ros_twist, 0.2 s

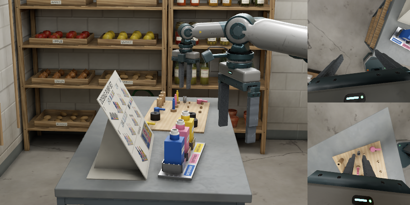R 329 -763 92, 0 0 -100, -54 84 0, 28. L 674 310 255, 0 0 -100, 0 -100 0, 128. Base. Camera 1323 1401 679, -35 -90 -27, -93 36 0

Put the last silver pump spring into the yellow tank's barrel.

right_twist: {linear: {x: -0.002, y: 0.002, z: -0.101}, angular: {x: 0.00, y: 0.00, z: 0.00}}
right_gripper: {position: 0.028}
left_twist: {linear: {x: 0.000, y: 0.000, z: 0.000}, angular: {x: 0.00, y: 0.00, z: 0.00}}
left_gripper: {position: 0.128}
cmd_vel: {linear: {x: 0.000, y: 0.000}, angular: {z: 0.00}}
